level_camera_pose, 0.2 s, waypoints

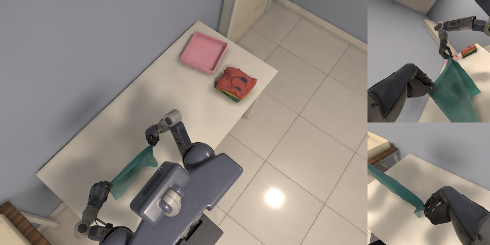R -128 1442 521, 0 88 -48, -84 25 47, 0, tips 15 42 122, 21 56 125, 4 54 125, -12 50 121, -28 53 109. L -327 1411 290, 17 79 60, -22 62 -75, 0, tips 16 -42 126, 22 -51 126, 4 -51 127, -12 -47 121, -28 -49 109. Base. Camera 1747, 2 91 41, 100 -2 0
R468860380500588452416525547000t500500500i500500500m500500500r500500500l500500500 L418853322517579560478562425000t500500500i500500500m500500500r500500500l500500500 B500500500

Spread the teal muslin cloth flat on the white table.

R467862379t501506498i500495498m500499500 L417854322t500483494i498509497m500507497l500499500
